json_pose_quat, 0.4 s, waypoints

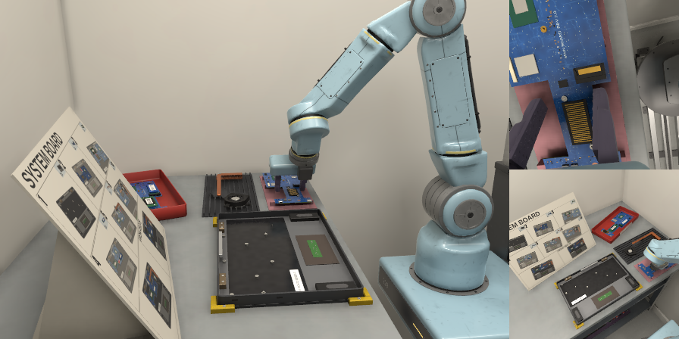R 371 -165 885, 0 -44 -90, -100 2 0, 49. Camera 575 886 1257, -8 -95 -29, -100 9 -2
{"arm": {"position": [0.371, -0.165, 0.885], "rotation": [0.159, 0.681, -0.697, 0.159], "gripper": 0.049}}

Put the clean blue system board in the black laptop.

{"arm": {"rotation": [0.159, 0.685, -0.693, 0.158], "gripper": 0.032}}
